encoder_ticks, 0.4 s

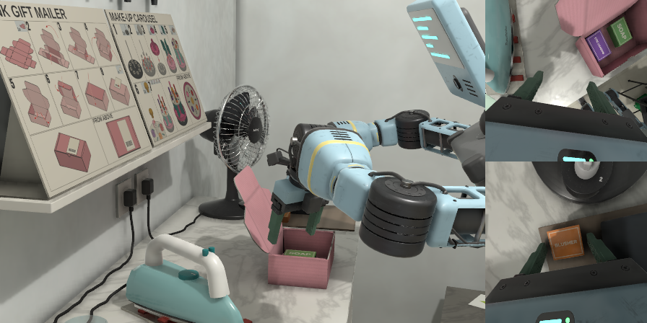R joints 133 57 -112 75 93 -58 18, 656 -459 26, 34 1 -94, 2 -100 0, 77. L joints 130 41 -81 106 92 -81 21, 547 129 157, 21 -26 -94, -71 -70 3, 85. Torso joints 280. Base. Camera 388 1389 558, 20 -96 -20, -98 -21 1
3566,2695,776,2900,3101,1384,2248,77,3527,2513,1121,3256,3093,1122,2286,85,280,0,0,2048

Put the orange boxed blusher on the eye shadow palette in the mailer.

3565,2695,777,2900,3100,1385,2248,52,3527,2513,1121,3256,3093,1122,2286,85,280,0,0,2048
